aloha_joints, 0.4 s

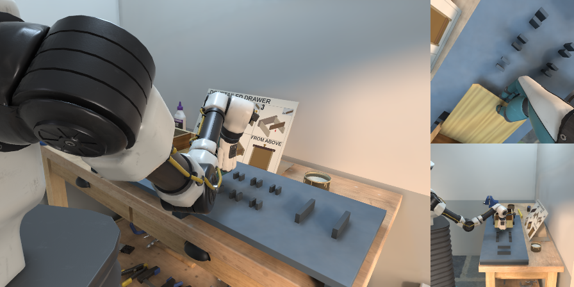R joints 44 7 73 24 -106 126, 618 -213 92, 44 72 -54, -30 -46 -84, 1, tips 14 39 124, 21 54 126, 4 55 126, -13 57 122, -28 59 109. Torso joints 405. Base. Camera -238 -331 462, 94 11 -32, 13 -99 4
[0.763, 0.120, 1.271, 0.415, -1.844, 2.205, 0.01, 0.014, 0.039, 0.124, 0.021, 0.054, 0.126, 0.004, 0.055, 0.126, -0.013, 0.057, 0.122, -0.028, 0.059, 0.109, 0.405, 0.000, 0.000, 0.000]

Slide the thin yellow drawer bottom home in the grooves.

[0.851, 0.029, 1.101, 0.346, -1.759, 2.198, 0.00, 0.017, 0.059, 0.116, 0.020, 0.039, 0.120, 0.005, 0.048, 0.121, -0.012, 0.053, 0.120, -0.027, 0.057, 0.109, 0.405, 0.000, 0.000, 0.000]
